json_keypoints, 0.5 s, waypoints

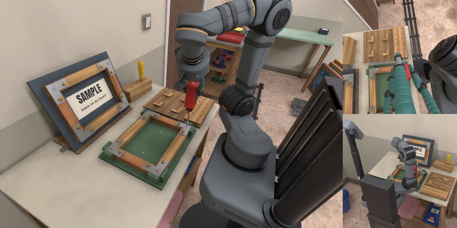R 311 -122 226, 8 -55 -83, -81 -52 27, 49. Base. Camera 124 487 582, 32 -72 -62, -89 -46 7
{"arm": {"points": [301.6, -55.5, 326.1, 338.8, -103.5, 216.9, 283.0, -139.8, 235.8]}, "base": [0.0, 0.0, 0.000]}

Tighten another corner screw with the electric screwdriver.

{"arm": {"points": [302.3, -56.8, 319.7, 335.8, -106.5, 211.5, 287.5, -137.9, 227.5]}}
